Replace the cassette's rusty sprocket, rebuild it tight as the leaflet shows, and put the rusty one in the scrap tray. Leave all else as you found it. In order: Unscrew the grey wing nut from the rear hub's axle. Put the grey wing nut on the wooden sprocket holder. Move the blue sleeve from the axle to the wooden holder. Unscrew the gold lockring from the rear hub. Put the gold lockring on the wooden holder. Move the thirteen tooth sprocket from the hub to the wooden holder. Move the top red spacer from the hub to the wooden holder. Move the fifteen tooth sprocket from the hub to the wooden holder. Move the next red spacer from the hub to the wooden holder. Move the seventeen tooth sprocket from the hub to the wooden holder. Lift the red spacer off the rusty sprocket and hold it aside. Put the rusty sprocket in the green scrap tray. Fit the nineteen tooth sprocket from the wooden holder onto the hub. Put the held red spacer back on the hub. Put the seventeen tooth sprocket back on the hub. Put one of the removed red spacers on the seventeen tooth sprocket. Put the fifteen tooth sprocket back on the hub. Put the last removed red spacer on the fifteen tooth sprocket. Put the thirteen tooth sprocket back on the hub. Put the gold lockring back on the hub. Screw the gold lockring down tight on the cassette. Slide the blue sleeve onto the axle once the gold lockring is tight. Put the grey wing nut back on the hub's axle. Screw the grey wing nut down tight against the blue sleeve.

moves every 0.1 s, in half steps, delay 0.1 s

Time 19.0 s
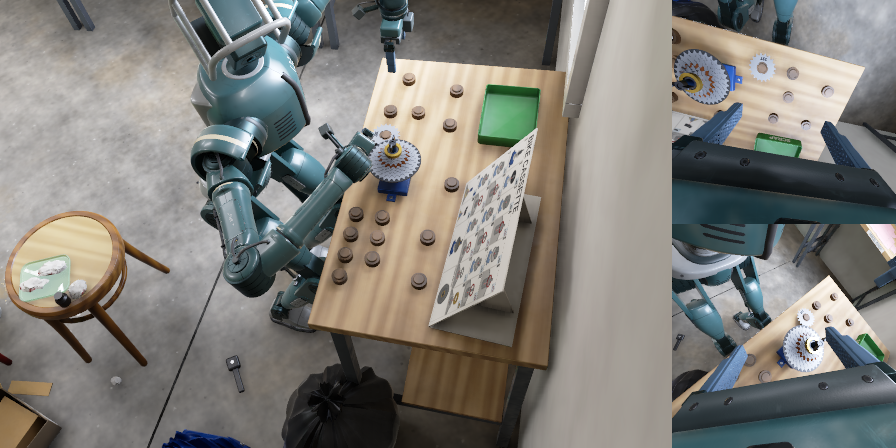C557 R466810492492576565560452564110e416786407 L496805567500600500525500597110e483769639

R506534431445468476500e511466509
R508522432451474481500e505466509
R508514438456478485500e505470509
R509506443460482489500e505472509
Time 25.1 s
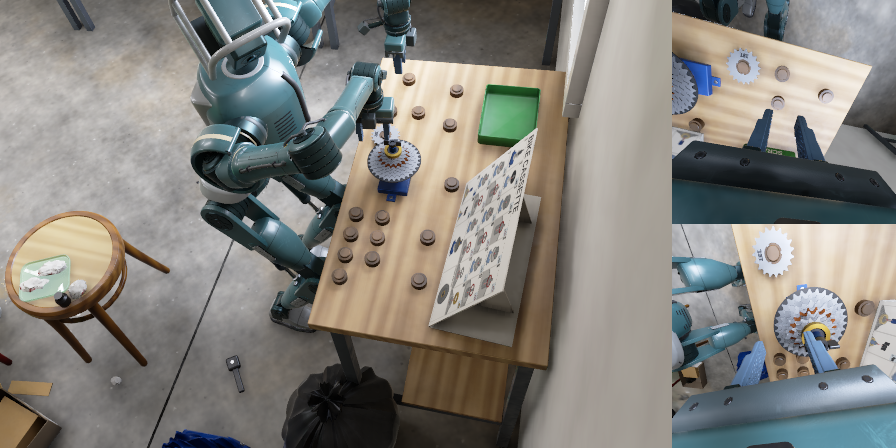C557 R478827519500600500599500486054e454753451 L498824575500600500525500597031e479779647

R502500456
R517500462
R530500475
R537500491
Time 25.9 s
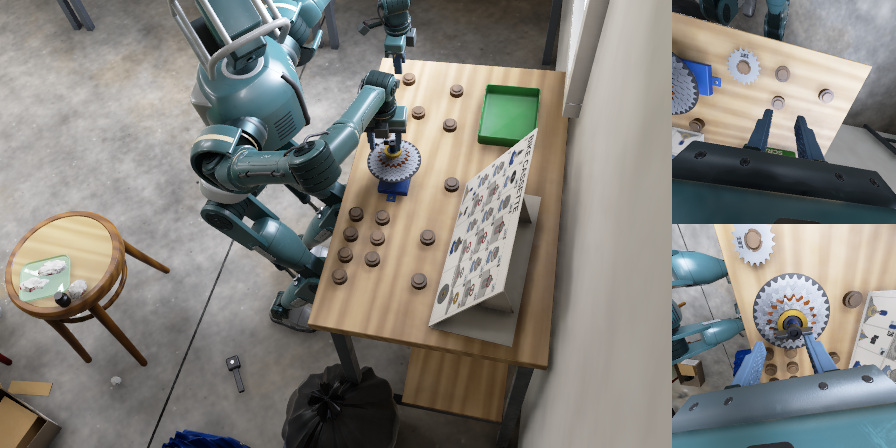C557 R487828513500600500599500486054e454756446 L498824575500600500525500597031e479779647

R497498546
R481498536
R471500523
R465500508
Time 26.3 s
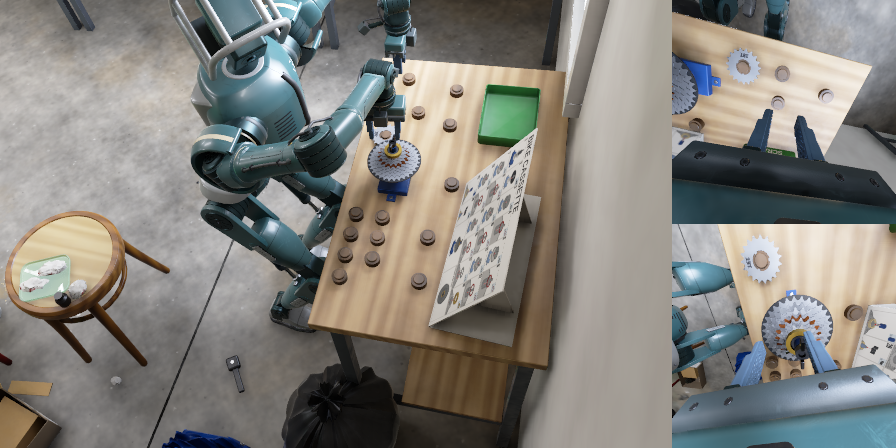C557 R485827521500600500599500486054e456754454 L498824575500600500525500597031e479779647

R463500496
R467500477
R477500464
R491500457
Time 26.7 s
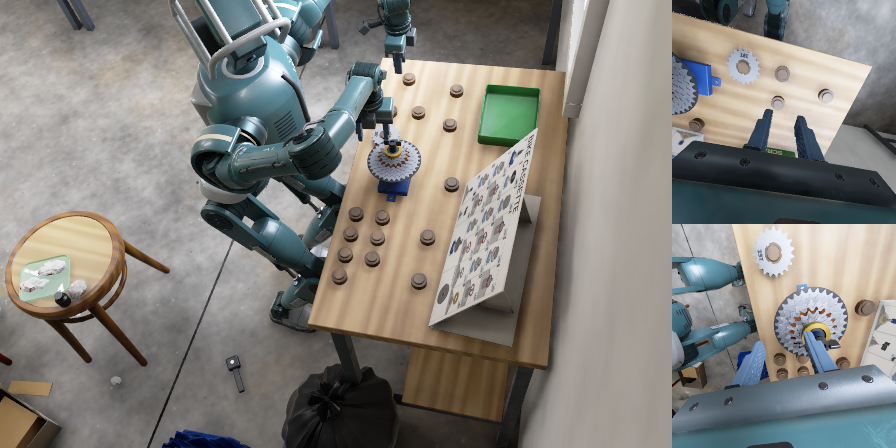C557 R478827519500600500599500486054e454753451 L498824575500600500525500597031e479779647

R499500456
R502502471
R503502490
R501500498
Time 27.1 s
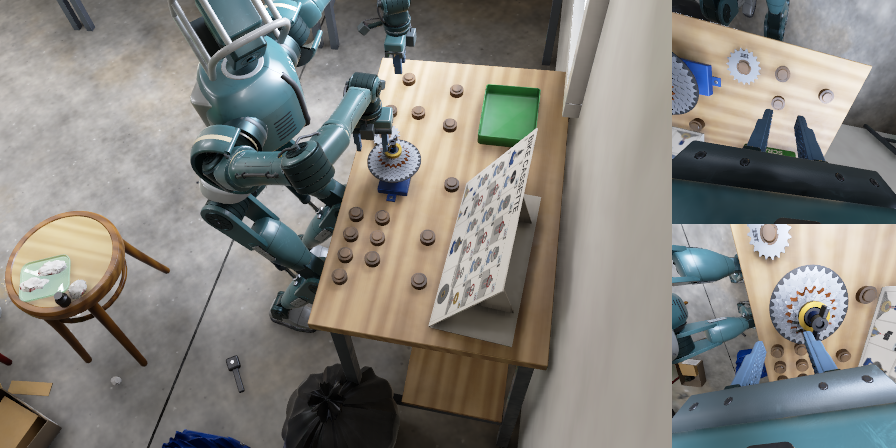C557 R478828512500600500599500486054e451754444 L498824575500600500525500597031e479779647

hold
R504500498
R516500492
R528500487
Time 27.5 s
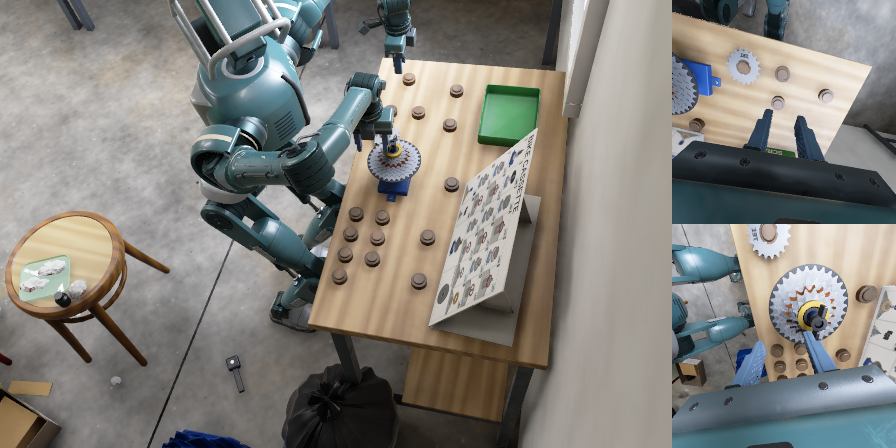C557 R478827511500600500599500486053e451754444 L498824575500600500525500597031e479779647

R536500493
R537500504e512502514
R532500520e516498528
R523500536e520498536
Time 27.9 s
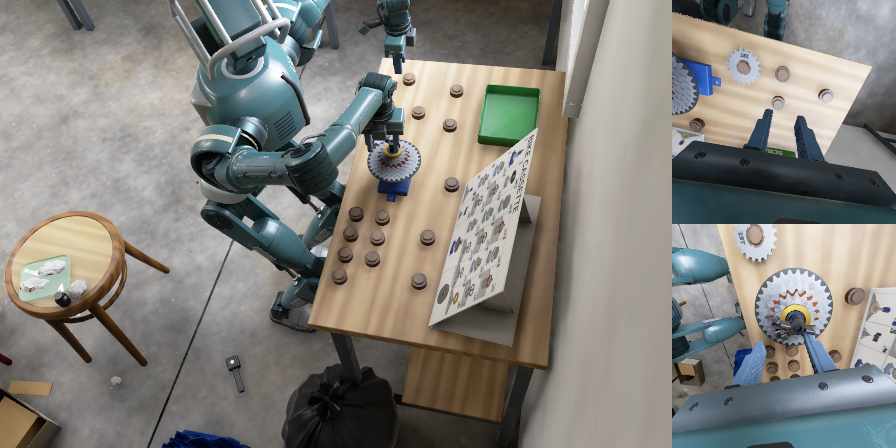C557 R485827511500600500599500486053e452756445 L498824575500600500525500597031e479779647

R511500544
R497500546
R481500536
R471500523
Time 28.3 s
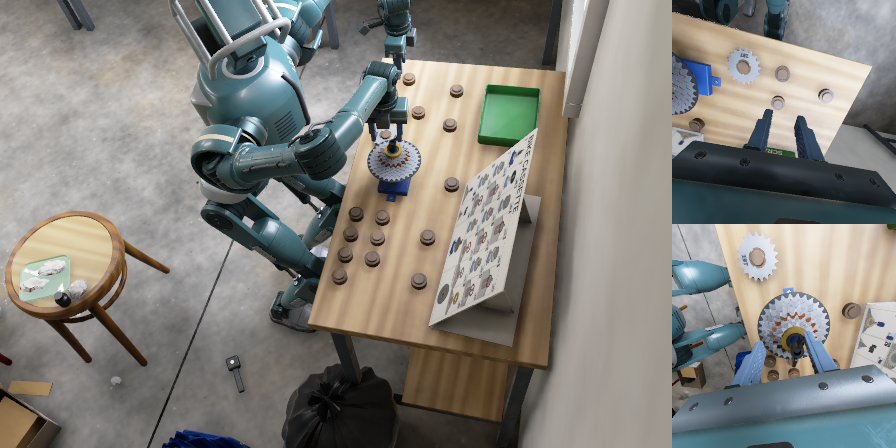C557 R487827520500600500599500486054e456755453 L498824575500600500525500597031e479779647

R464500507
R463500496
R469500478
R477500464
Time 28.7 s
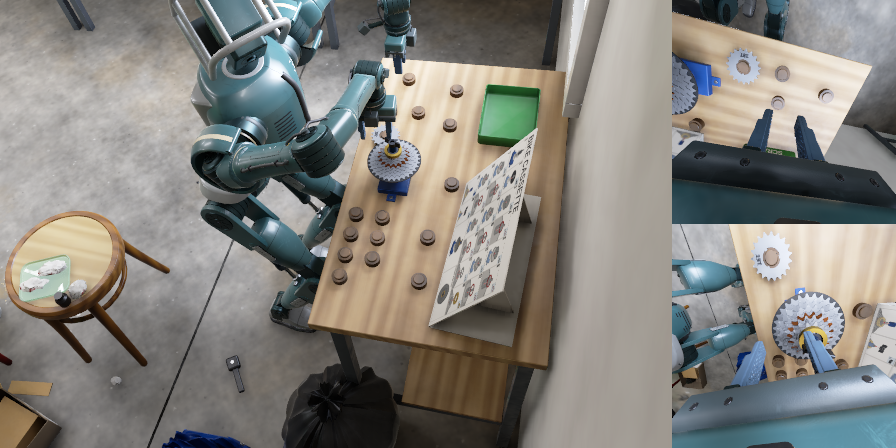C557 R480828520501600500599499486054e455753453 L498824575500600500525500597031e479779647

R489500456
R502500456
R517500462e487504477
R529500477e496504489
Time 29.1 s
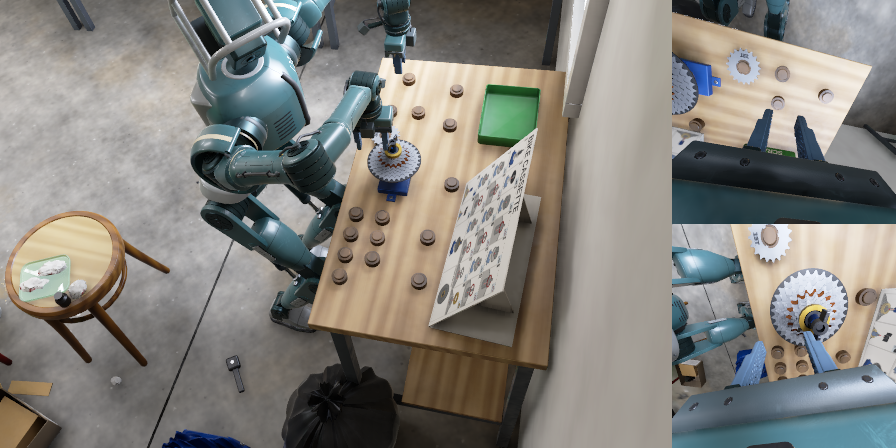C557 R478827512500600500599500487054e451754445 L498824575500600500525500597031e479779647

R536500493e508506503
R537500501e513506513
R530500511
R519500515
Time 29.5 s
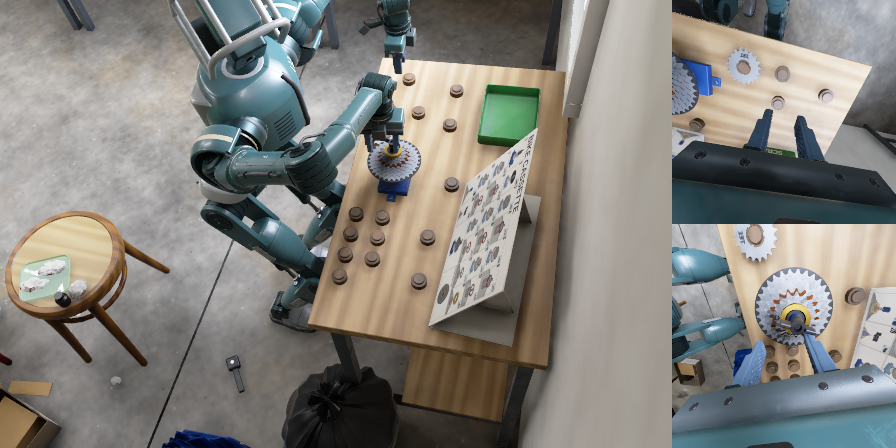C557 R485827510500600500599500486054e452755445 L498824575500600500525500597031e479779647

R515500507
R518500499
R517500501
R515502507
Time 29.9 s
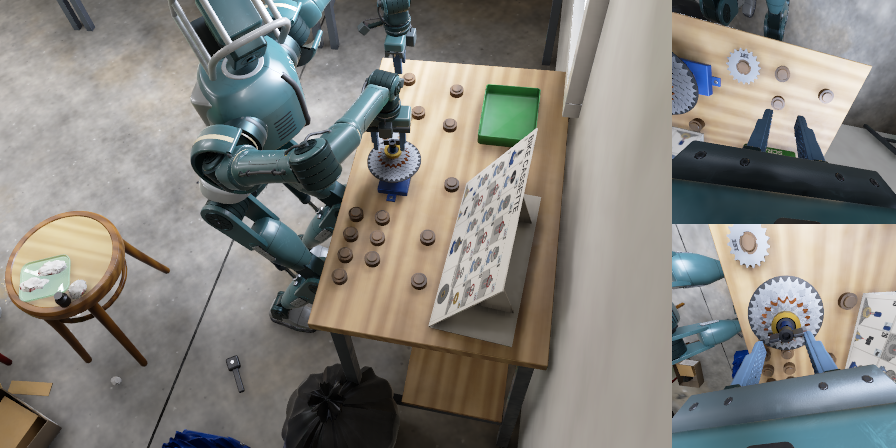C557 R489827511500600500599500486054e454756447 L498824575500600500525500597031e479779647

R509500515
R502500517
R498500512
R499500504500500500483
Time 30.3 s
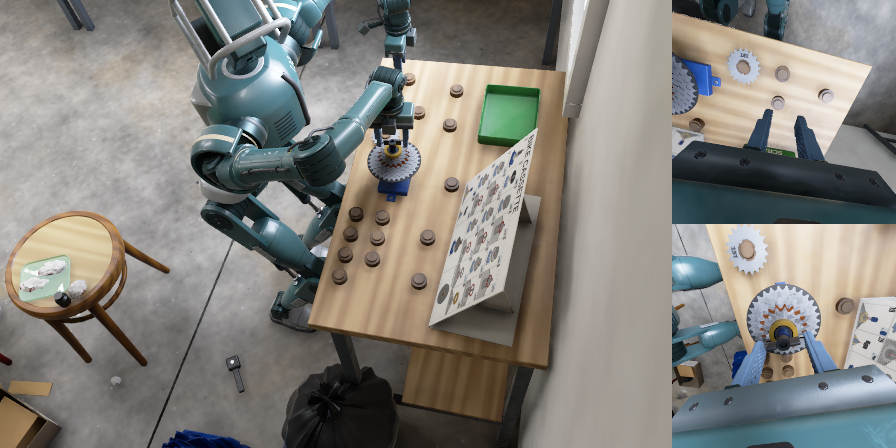C557 R490828514500600500599500486054e456756450 L498824575500600500525500597031e479779647

hold
hold
hold
R500500500500492500500
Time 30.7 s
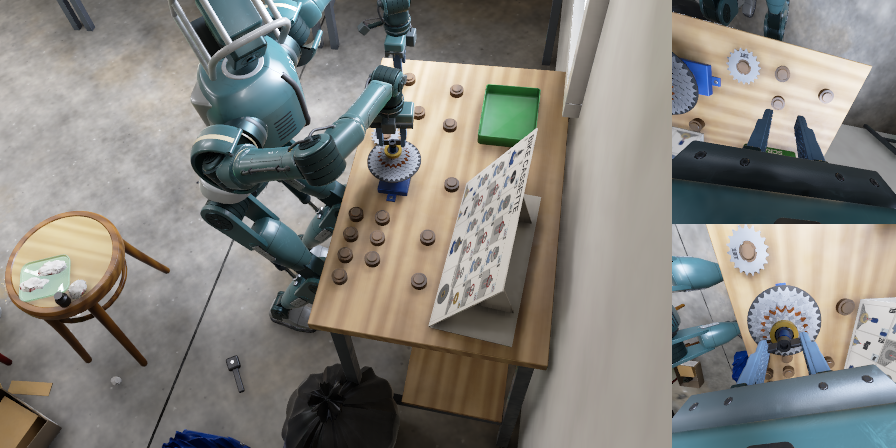C557 R490828515500600500599500486043e456756450 L498824575500600500525500597031e479779647

R500500500501454498500
R500500500503412500500e507522488
R500500500500392500490
R500500500500388500500
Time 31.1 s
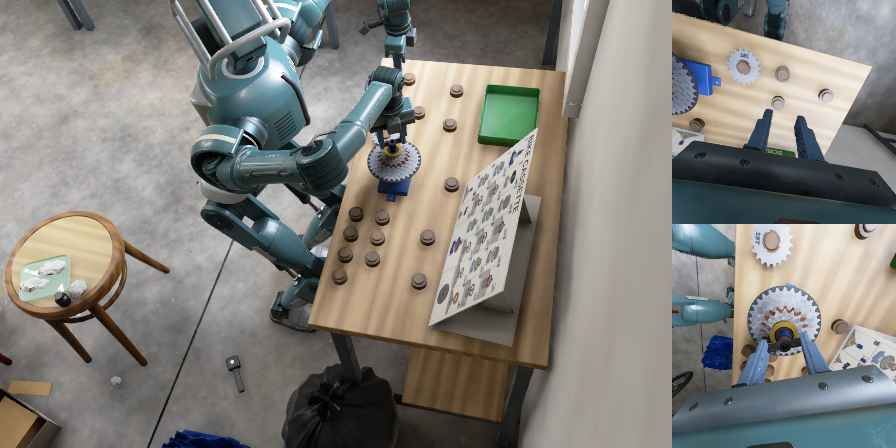C557 R490828515500600500595500530043e457759449 L498824575500600500525500597031e479779647

R500500500502388501500
R500500500502390501500e508522493
R502500501502390501500
R502500501500390500500
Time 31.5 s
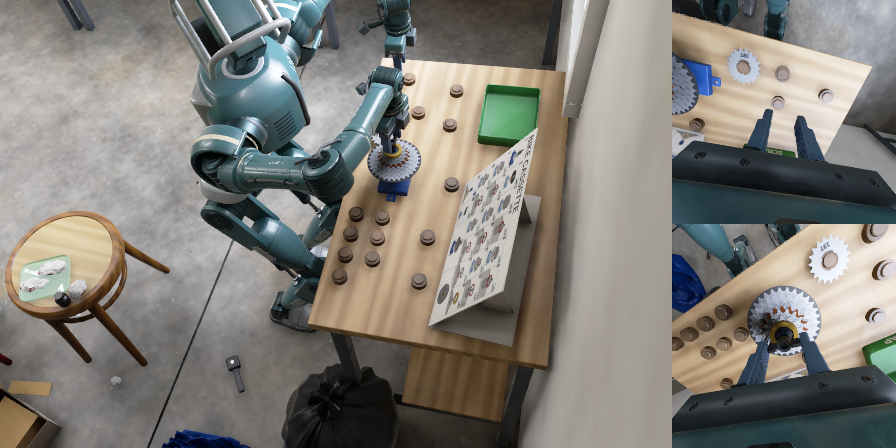C557 R490827514500600500541500591043e459765447 L498824575500600500525500597031e479779647

R502500501500388500500
R502498501502396501500e505518497
R502496501502436501500
R502494501501478498500
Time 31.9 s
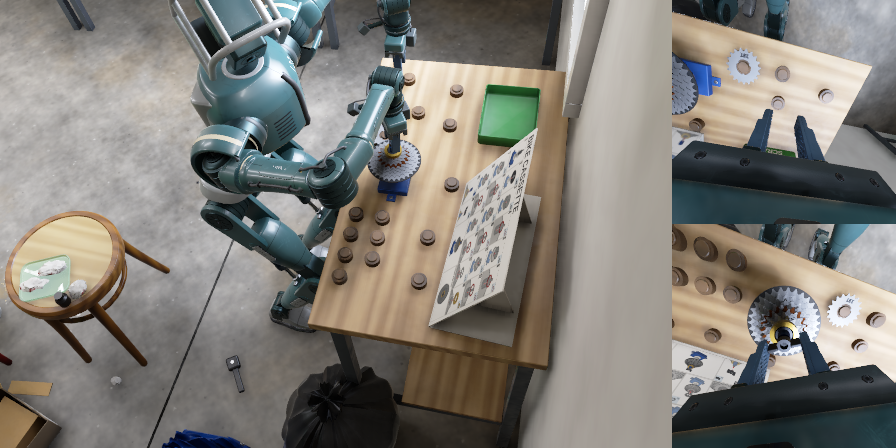C557 R490827514499600500463500593043e461770446 L498824575500600500525500597031e479779647

hold
hold
R499498502500500500500
hold
hold
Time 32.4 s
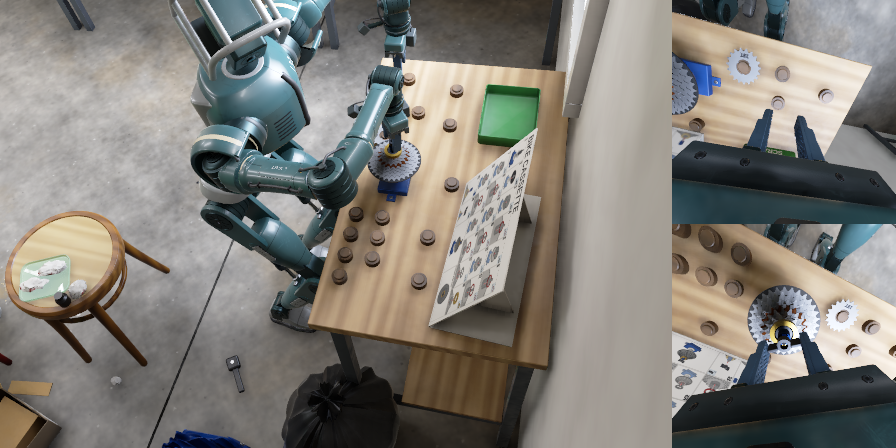C557 R490827514500600500462500592043e460770445 L498824575500600500525500597031e479779647

hold
R501482498500512500500 L498498480
R502464494500524500500 L494494457
R500466477500528500500 L489490433
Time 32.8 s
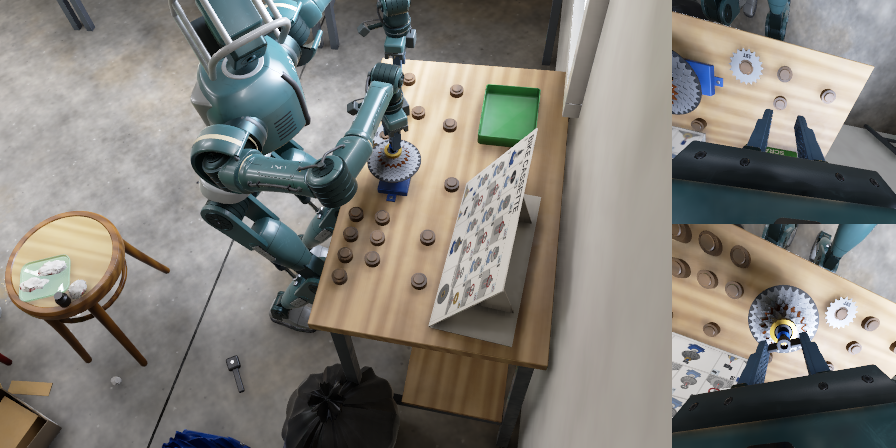C557 R491824514500600500467500595043e460769446 L497823572500600500525500597031e480779646

R501480457500528500500 L489490417
R502510433500528500500 L488490406e546464419
R503538416500528500500 L486490405e541464413
R504558408499528502500 L485492404e536470409
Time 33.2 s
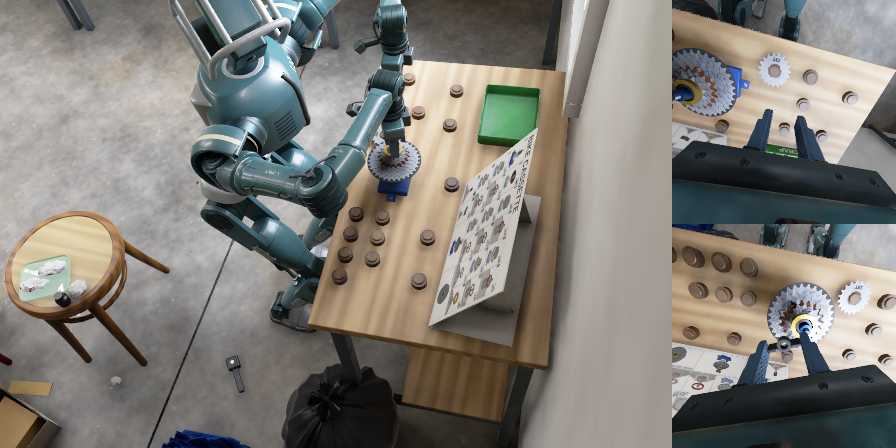C557 R491823503500600500488500599043e455768439 L495821554500600501525499597031e490772631

R504568411499528502500 L486494402e532476408
R505576417500528500500 L489498404e525480407
R504580421500526500500 L488502406
R502582427500526500500 L487508410
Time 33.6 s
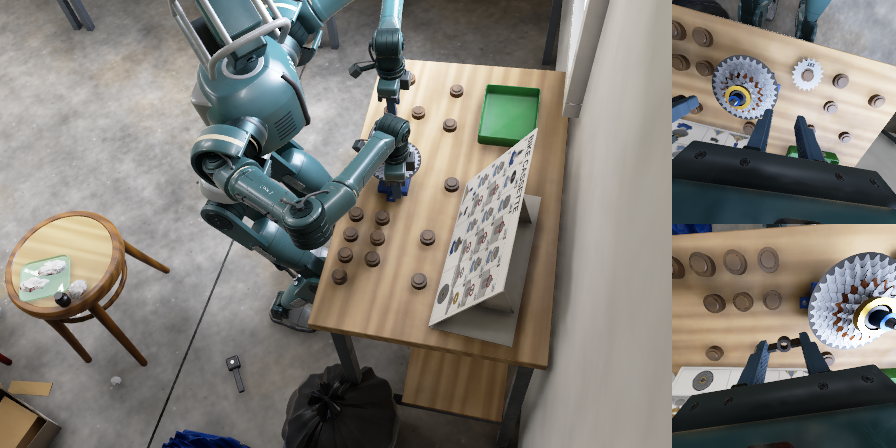C557 R492838484500600500510500600043e447776426 L492820533500600501525499597031e497766610

R502584433500526500500 L487514416
R502580446498516499500e479530478 L493524435
R501572460 L495532458
R502554478 L498530480
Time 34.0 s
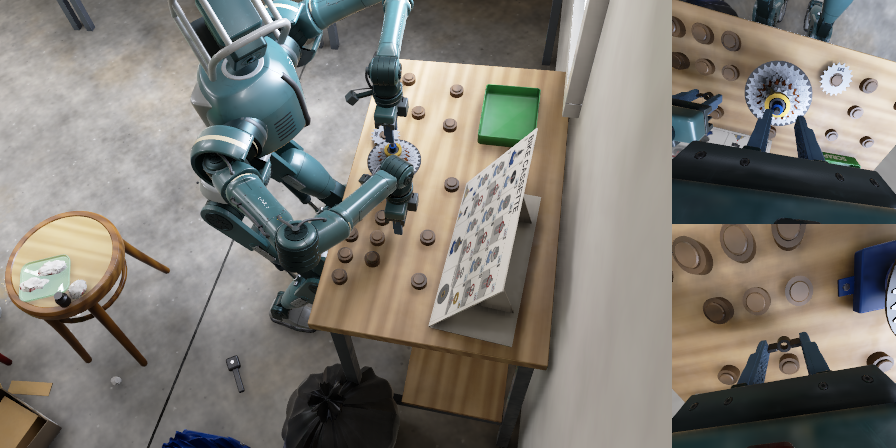C557 R492858470500600500524500597043e441786418 L489825516500600501525499597031e499767590

R501536493 L499524494
R500516500 L500514500
hold
R500500500
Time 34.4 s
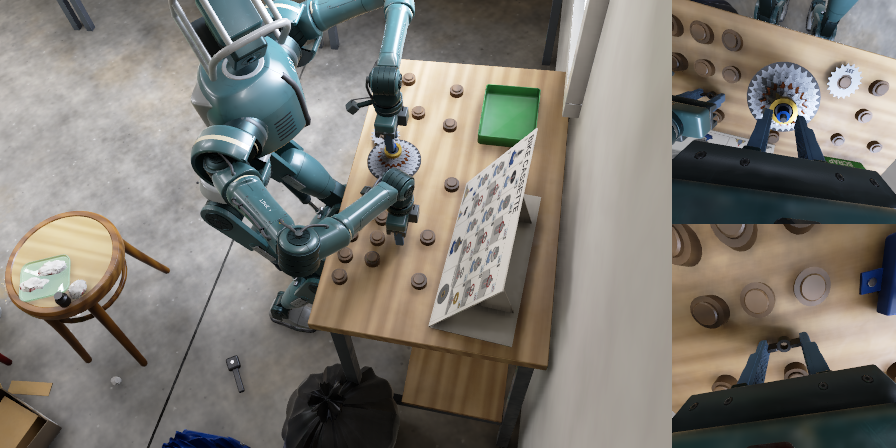C557 R492863469500600500524500597043e441788418 L489829515500600500525500597031e500769589

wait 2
R500506500 L502510501e500498500
R500512500 L503522500e503502500
R500512500 L501522498
R500508500 L501516498
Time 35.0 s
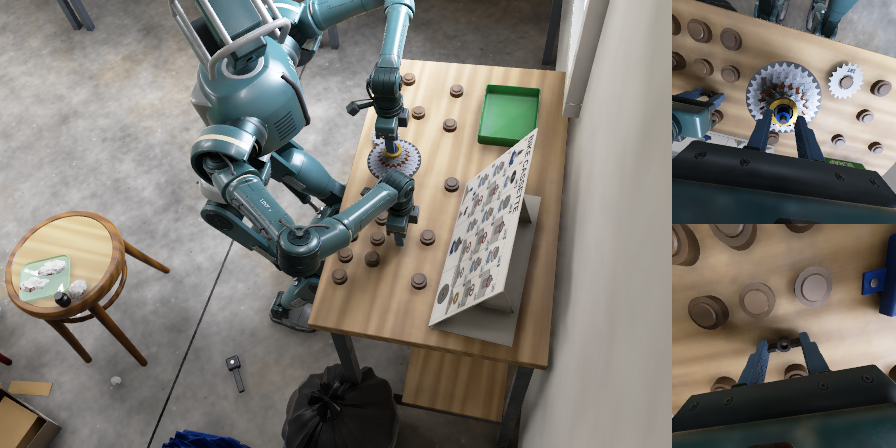C557 R492864469500600500524500597043e441789418 L489831515500600500525500597031e500769589

R500504500 L500510500
R500502500500502500515 L500506500500500500480
R500502500500502500511
hold
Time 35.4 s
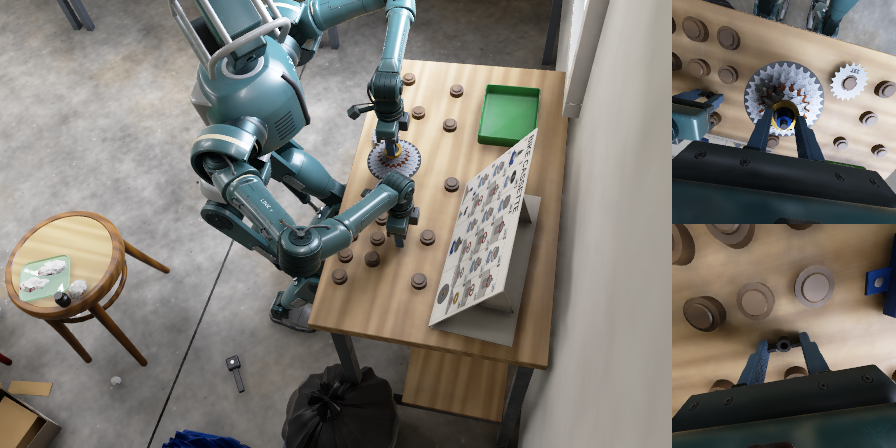C557 R492865469500600500525500597049e441789418 L489834515500600500525500597025e501770589

hold
hold
hold
R500496500 L500496500
R500484500 L500482500500500500490
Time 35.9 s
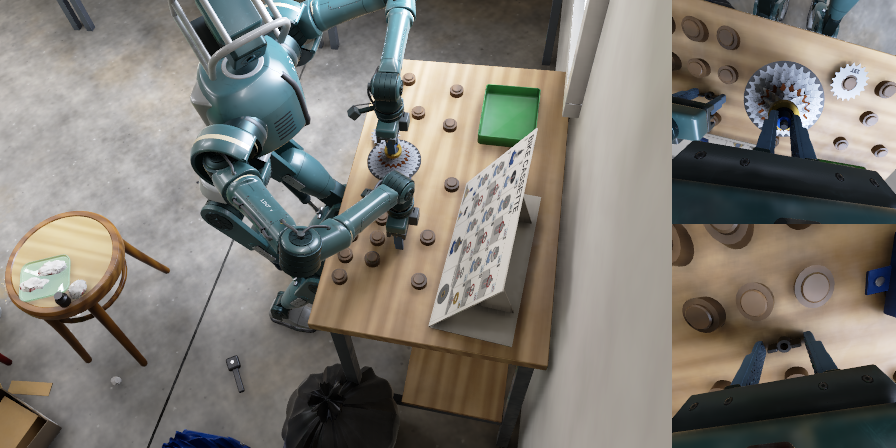C557 R492866469500600500525500597054e441789418 L489834515500600500525500597018e501770589

R500470503 L500466500
R500452510 L500456500
R498438519500506500500 L500456503
R499430530500544500500 L508470516
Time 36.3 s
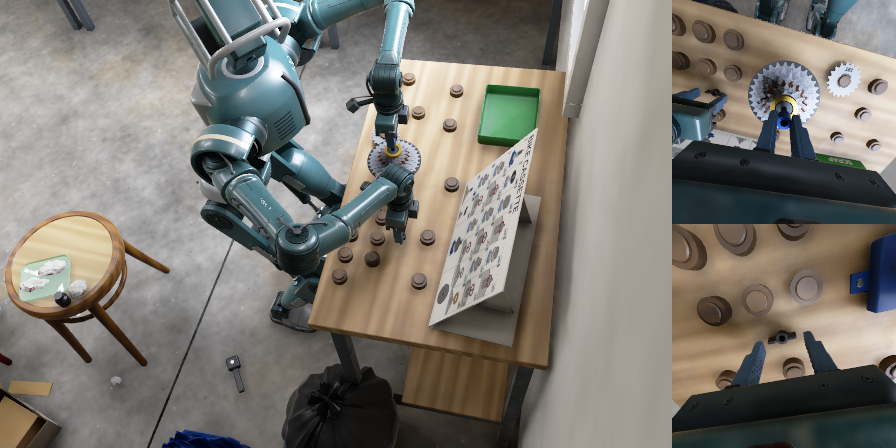C557 R492857470500600500525500597054e441787418 L489826515500600500525500597018e500768589

R500430538500586500503 L518486535
R500434546500604500500e517458524 L534504560
R497438549499608502497e519450531 L546518580
R496440553499608502500 L549528590
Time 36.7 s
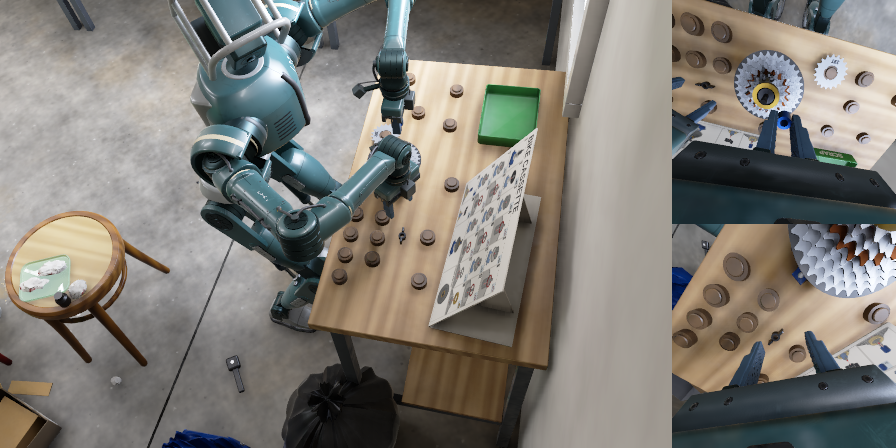C557 R492842479501600500577500564057e443779421 L495824524500600500525500597018e499767597

R499442556500608500500 L549532590e489524588
R500444558500608500500 L550538588e484528584
R498448560500608500500 L548542587e481532579
R497452564500608500500 L548546587e477532574
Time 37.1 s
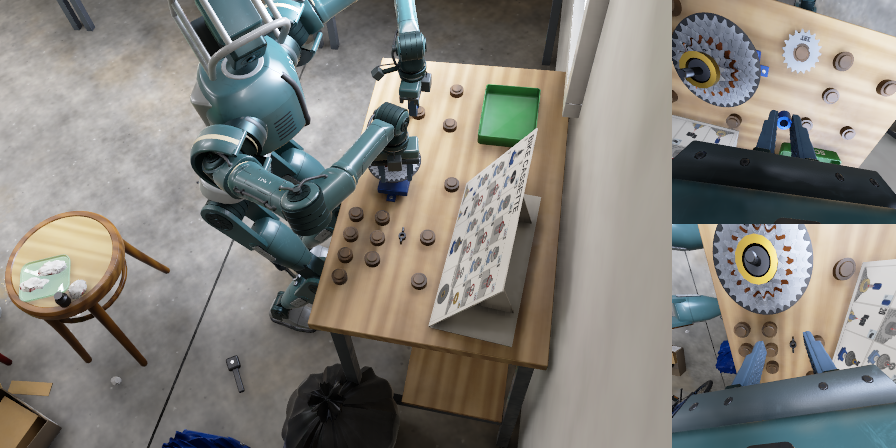C557 R492830491500600500599500487052e448768430 L506832544500600500525500597018e497774617

R498456567500610500500 L548546584e474530569
R497466564500608500500 L547552583e474532559
R497476562500608500500 L545556582
R499490553500608500500 L543562575
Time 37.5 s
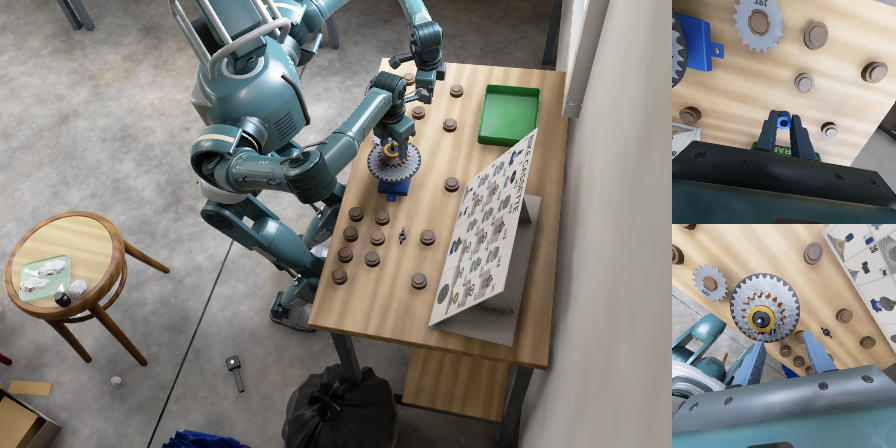C557 R491821506500600500559500419052e451758441 L516843562500600500525500597018e492781632

R499506543500608500500e503464548 L539568567
R499524527500608500500 L530570552
R499536517498608499500 L518564535
R499544507498608499500 L509550517
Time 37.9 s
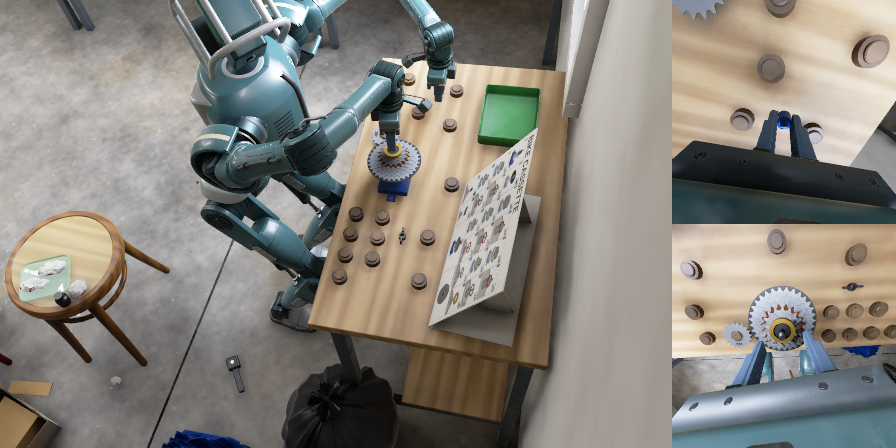C557 R491824514500600500481500402052e452750451 L523858575499600500525500597018e488788639

R499542502500608500500 L503532505
R498532499500608500500 L501516498
R501520498500600500500e489474530
R500510500500562500500e490480523 L500500500
